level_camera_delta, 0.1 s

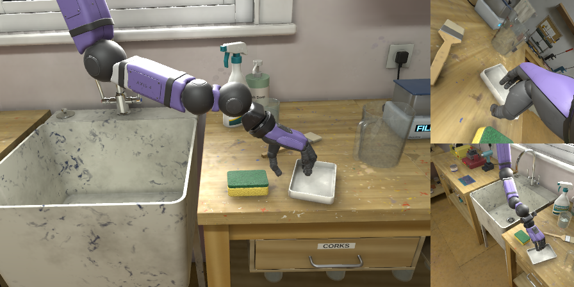R 169 455 702, 13 99 -5, 99 -12 5, 50, tips 15 15 123, 21 81 123, 4 79 123, -12 78 120, -27 79 107. Base. Camera 488, -2 47 88, 100 4 0

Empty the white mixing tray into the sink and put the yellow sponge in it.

R491471499494500502543t500475500i500523496m500526500r500527500l499522492 B500500500
